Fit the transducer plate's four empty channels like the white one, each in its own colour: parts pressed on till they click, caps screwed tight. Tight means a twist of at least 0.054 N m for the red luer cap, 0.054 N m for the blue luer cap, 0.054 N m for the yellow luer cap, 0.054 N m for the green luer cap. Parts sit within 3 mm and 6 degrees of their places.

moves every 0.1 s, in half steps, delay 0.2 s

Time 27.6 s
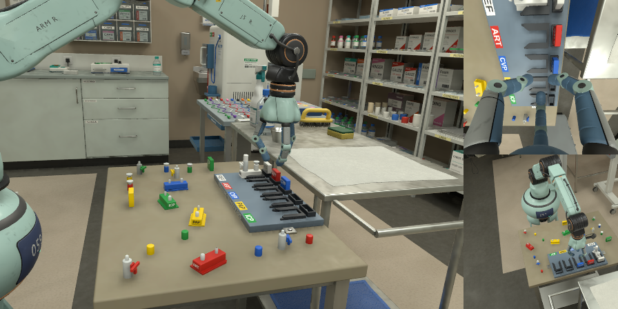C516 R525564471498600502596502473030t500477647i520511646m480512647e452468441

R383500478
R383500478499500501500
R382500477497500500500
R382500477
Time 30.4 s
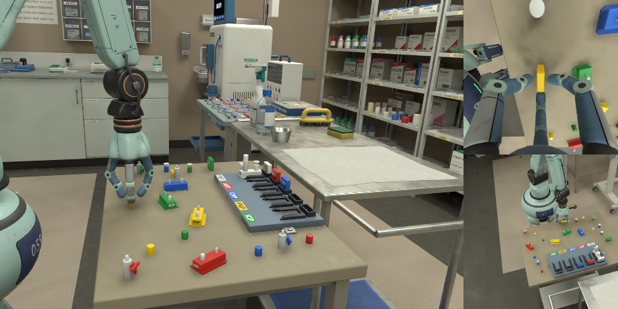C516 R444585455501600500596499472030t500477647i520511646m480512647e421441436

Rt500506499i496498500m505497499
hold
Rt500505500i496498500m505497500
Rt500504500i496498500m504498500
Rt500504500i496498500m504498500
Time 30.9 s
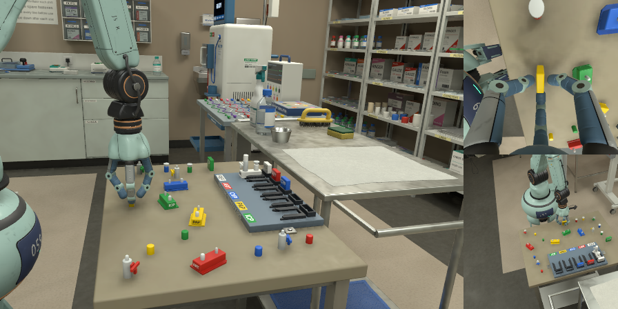C516 R445585455501600500596499472023t500481646i518510647m484510646e421441436

Rt500505500i496498500m504497500
Rt500504500i496497500m504497500
Rt500501500i498499499m502499499
Rt500503497i494496496m506497496
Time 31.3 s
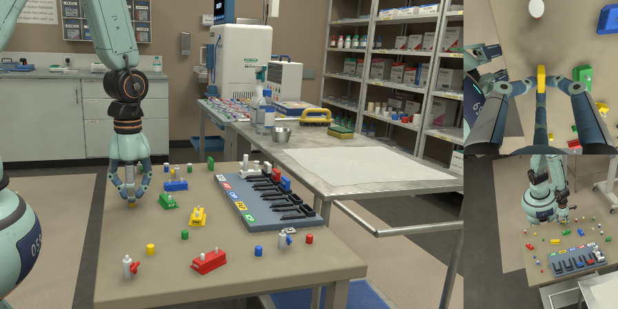C516 R445585455501600500596499472014t500486647i514508647m488508647e421441436

Rt500507496i490494494m510494494
hold
Rm508495496
hold
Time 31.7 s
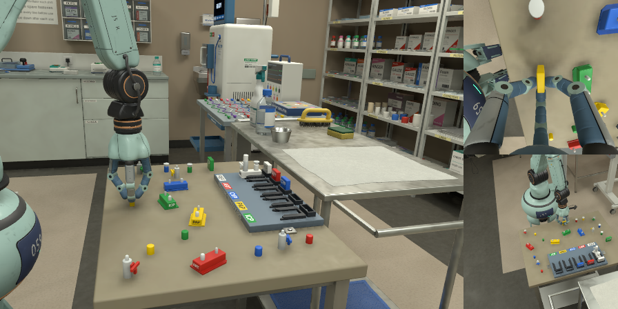C516 R445585455501600500596499472011t500486646i512507646m489506646e421441436

hold
R500482500t500507496i491494495m508495495
R507462499t500508496
R535448500500500497500
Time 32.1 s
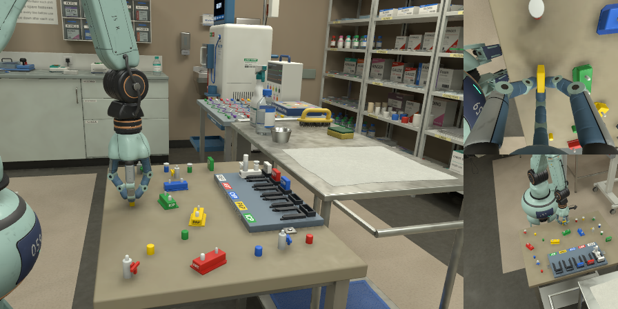C516 R445585455501600500596499472010t500487646i512507646m490506646e421441436

R568448502499500496500
R595466504499500496500
R607490503497498494500
R613500503497498494500
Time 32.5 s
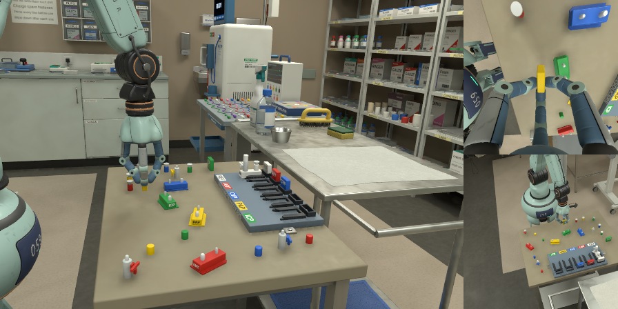C516 R455575455503600500596497472010t500487646i512507646m490506646e415437431

R616500504499498493500
R616502504499500493500
R616502504499500493500
R614502505497498491500
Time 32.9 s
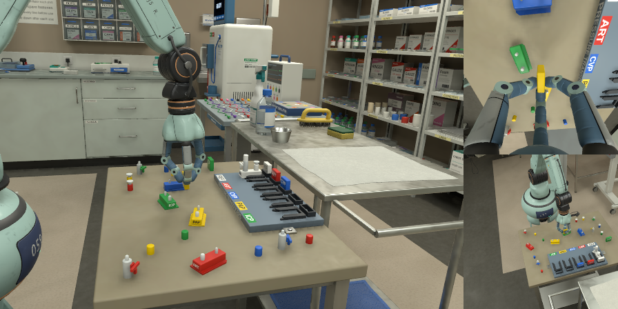C516 R479574456507600499596494473010t500487646i512507646m490506646e425442433

R613500503497498491500
R613500503499498493500
R613500503500498492500
R613502503499500490500
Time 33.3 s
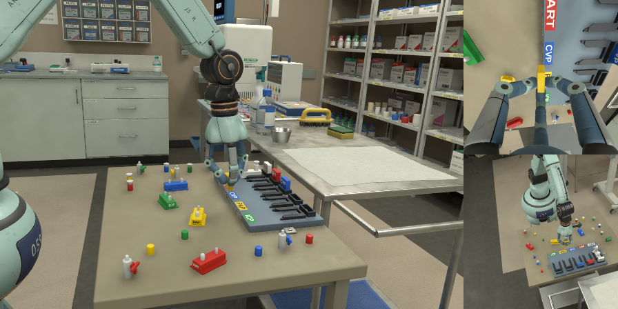C516 R504574456511599498596489474010t500487646i512507646m490506646e437451435

R612502505497500491500i491493495m508496496
R605500506499498493500
R593502506499498493500
R562510502
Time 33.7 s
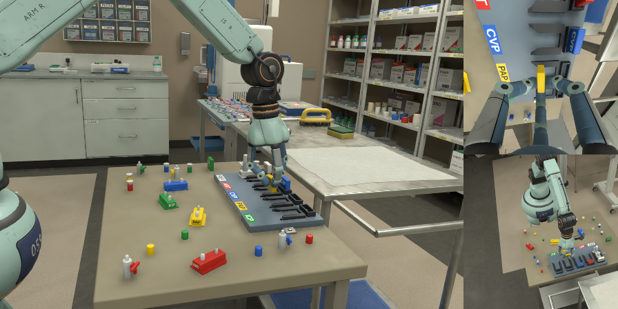C516 R528574457516599497596484475010t500487646i512507646m490506646e449462436

R533518500
R511512500
Rt500505498i495495497m504497498
hold
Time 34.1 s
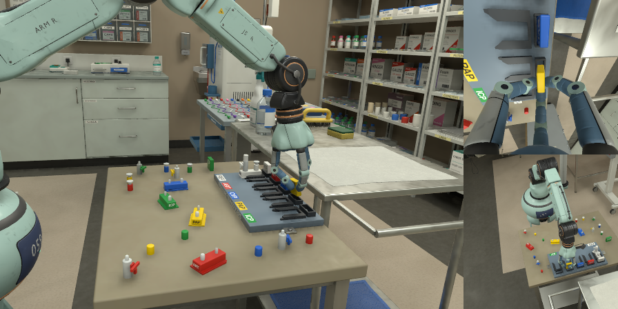C516 R540577457518598496595482476010t500487646i512507646m490506646e456472437

hold
hold
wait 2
R500502503500502500500
R498502504
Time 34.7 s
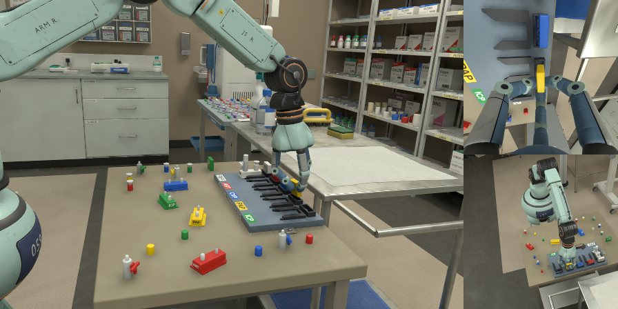C516 R540577457518598497595482476011t500486646i512507646m490506646e457472437

R500504503500502500500
R499504501
R497504503
R494504503
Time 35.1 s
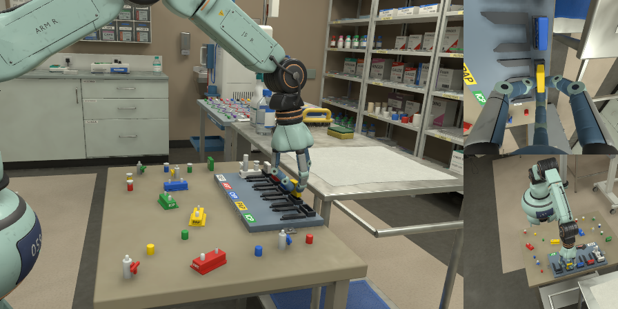C516 R540577458518598496595482474011t500486646i512507646m490506646e457473437

R497504503
R501504501501500501500
R504508499503500509500
R506508497505500514500
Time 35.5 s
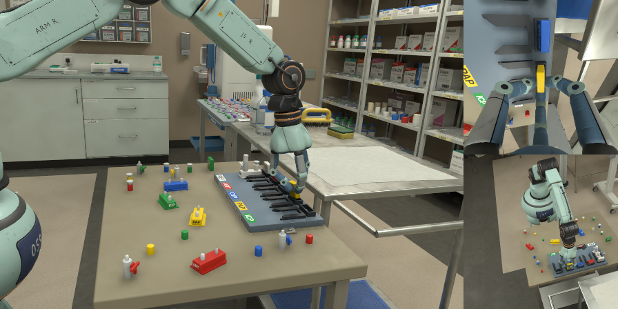C516 R539578458518598496595482474011t500486646i512507646m490506646e457473438

R506506497505500511500
hold
hold
hold
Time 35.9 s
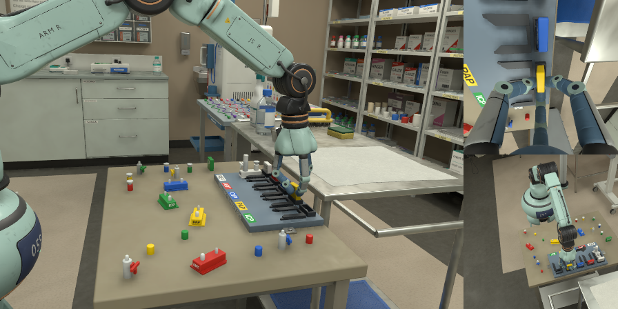C516 R540579458511599500596490474011t500486646i512507646m490506646e460477437

R506506497502502511500
R510510496506502521500
R509510497505500517500t500506497m503497498
R503506500t500505498i496496498m502498499
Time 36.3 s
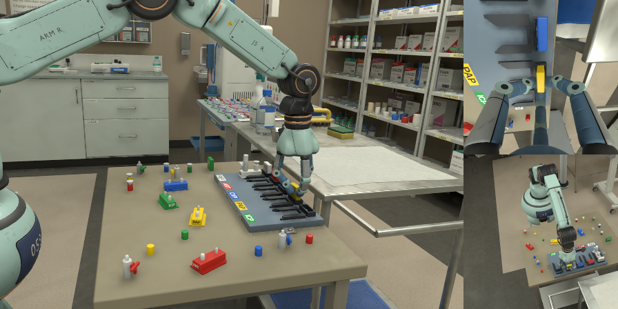C516 R541580458505600501596495473011t500486646i512507646m490506646e461479437

Rt500502499i499499499m501499499
Rt500499500i501501500m499501500
Rt500497500i503501500m497502500
Rt500495500i504502500m496503500
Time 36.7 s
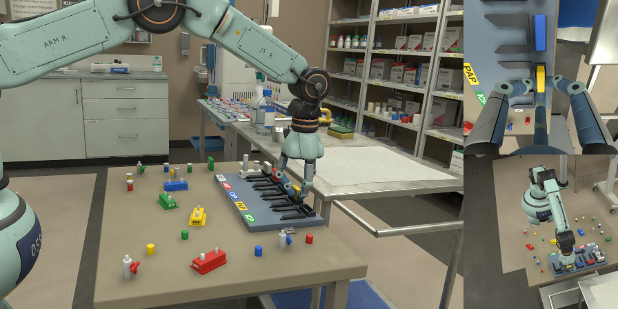C516 R541581458500600502596501473012t500486646i513507646m489506646e464484436

hold
R500500500m496502500
Ri501501500
Rt500499500
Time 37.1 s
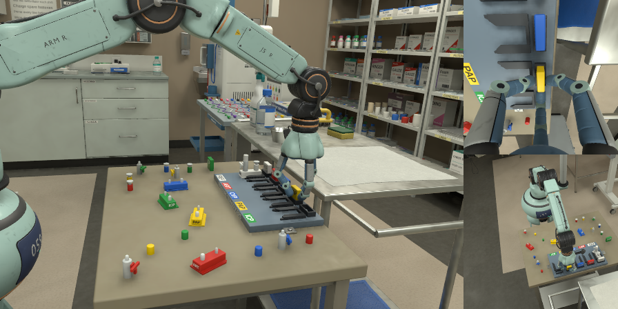C516 R541581458500600502596501473021t500481646i517509646m485509646e464484436

hold
hold
R500480500
R500456500t500497500i503502500m497502500
R496426507
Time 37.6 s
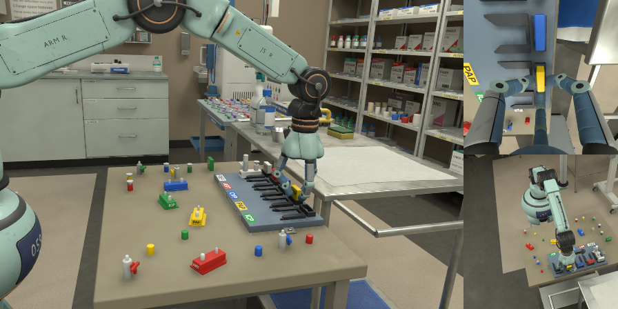C516 R541581458500600502596501473024t500480646i517510646m483510646e464484436

R485412517
R460434548
R434474579
R422494595499498501500
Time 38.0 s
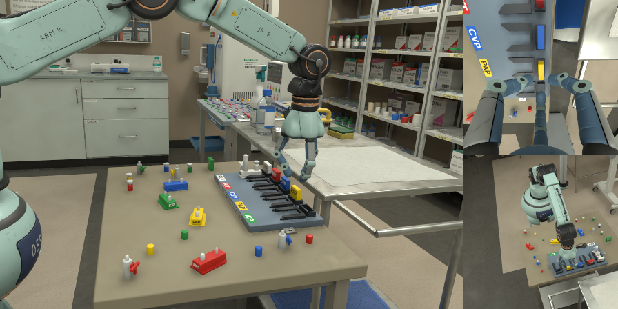C516 R540567459500600503596500473030t500477646i520511646m481511646e460477436

R421498599500496500500
R421500597500496500500
R421500597
R421500597499498501500
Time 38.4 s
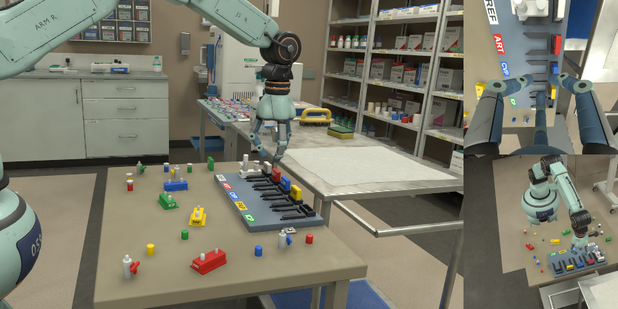C516 R525564478500600502597500474030t500477646i520511646m480511646e451468444

R422500595
R422500595500498500500
R422500595
R422502595500498500500
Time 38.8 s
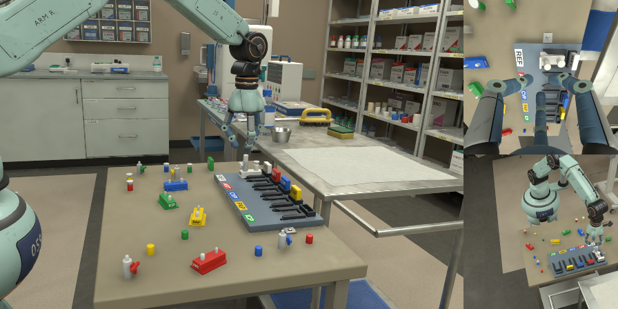C516 R508564499500600501597500476030t500477646i520511646m480511646e443465453

R425510590500498500500
R446540565500498500500
R471568536
R488568514
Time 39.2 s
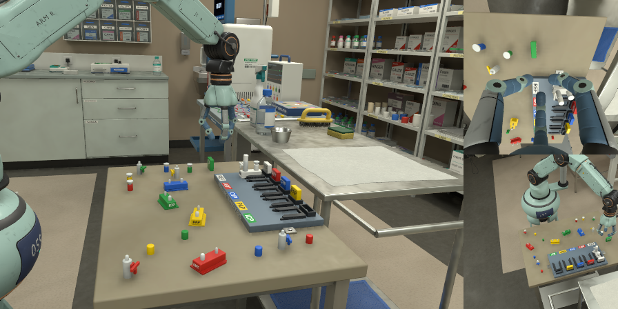C516 R491565520501600500597499477030t500477646i520511646m480511646e436465463

R498548504
R500524500
hold
hold
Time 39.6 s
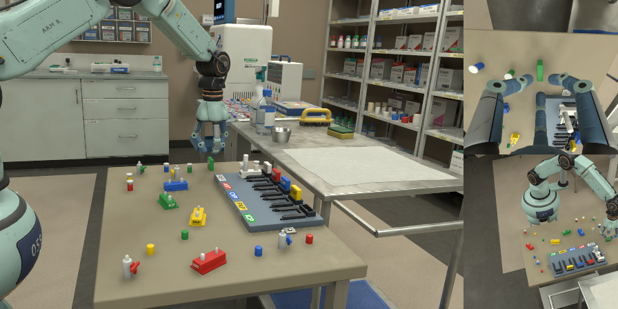C516 R487577525501600500597499478030t500477646i520511646m480511646e437471468

hold
hold
R501514499
R500526497
R500530497
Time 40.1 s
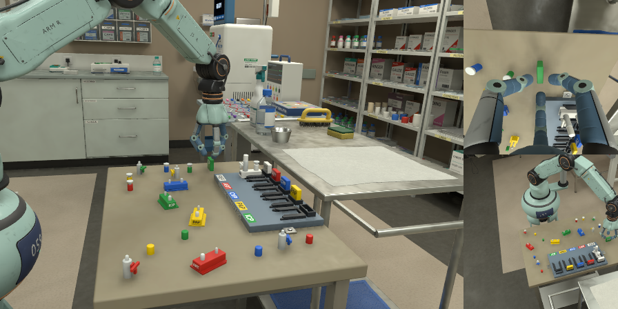C516 R487578525501600500597499478030t500477646i520511646m480511646e437471468

R500526500
R500520500
R500510500
hold
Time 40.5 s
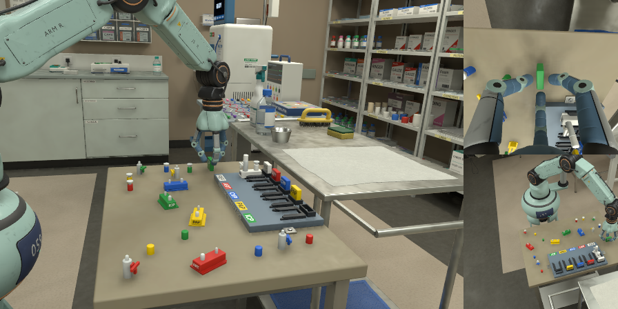C516 R487584524501600500597499478030t500477646i520511646m480511646e438474470

hold
Rt500504500i496498500m503498500
hold
Rt500504500i496498500
Rt500504500i496498500m503498500
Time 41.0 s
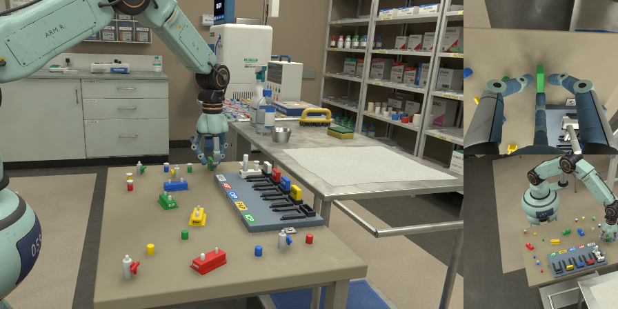C516 R487585524501600500597499478029t500478646i520511646m481511646e439475470

Rt500504500i496498500m503498500
Rt500504500i496498500
Rt500504500i496498500m503498500
Rt500504500i496497500m503498500
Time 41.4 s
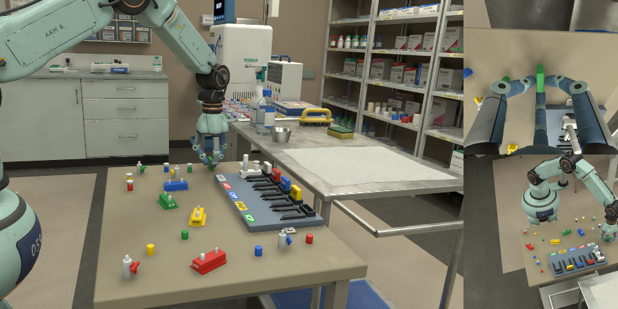C516 R487585524501600500597499478019t500483646i515509646m484509646e439475470

Rt500499500i500499500m503498501
R500502500m504498501
Rt500504498i495497497m503499498
Rt500509497i490495495m506497496
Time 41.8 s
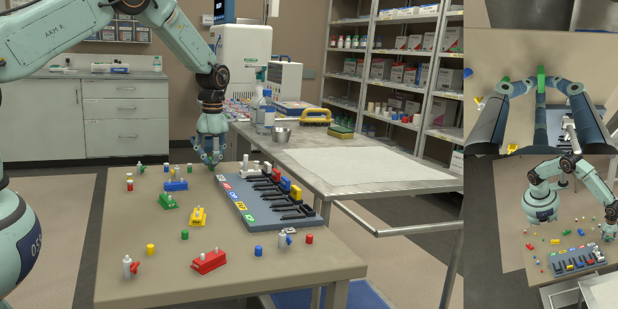C516 R487585524501600500597499478014t500486647i512508647m487507647e439475470

hold
Ri492494496
Ri493493496
Rm505496497
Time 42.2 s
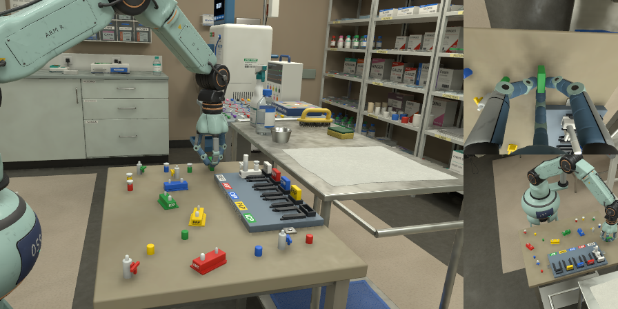C516 R487585524501600500597499478011t500487646i511508646m488507646e439475470

hold
R500496500
R500480500
R501456499
R504424493
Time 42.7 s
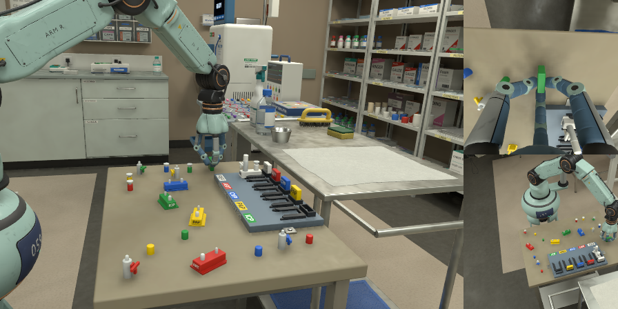C516 R487585524501600500597499478011t500487647i511508646m488506646e439474470

R513406482499502499500
R534418452499502496500
R555446424499500496500i493492495m507497496
R566474407499500496500i494492496m505497497
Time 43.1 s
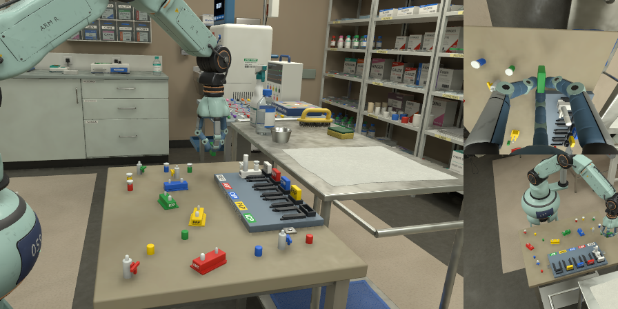C516 R489570523502600500597498477011t500487647i511508646m488506646e436467465

R572490399497500494500
R572500396497502494500
R572500396499502493500
R570500399499500493500
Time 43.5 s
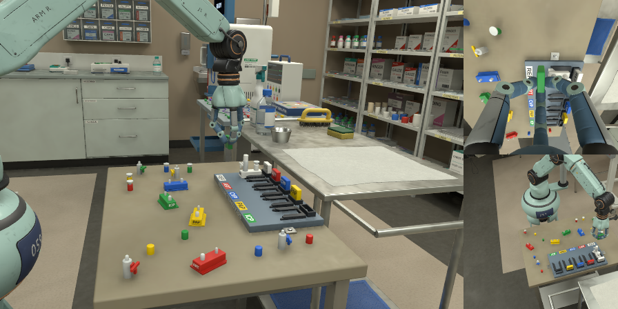C516 R502563504505600500597495477011t500487647i512507647m489506645e438461455

R572500399496500493500
R572500399496502493500t500507496i492492495m505497497
R572500399499502493500t500508496m506496497
R571500397499500493500i491492495m506496496
